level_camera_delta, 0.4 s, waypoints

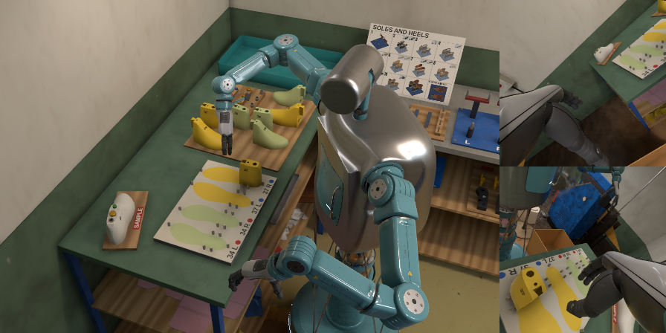R -112 1243 1472, -1 100 0, -3 0 -100, 44, tips 15 17 125, 21 77 126, 4 77 126. L -12 1147 790, 0 100 0, 96 0 -29, 96, tips 15 12 123, 21 -106 124, 4 -106 125. Base. Camera 2246, -2 67 74, 100 3 0

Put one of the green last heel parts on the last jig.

R515500649501514500499t500500500i500500500m500500500 L500500500500500500500t500500500i500500500m500500500 B500500500
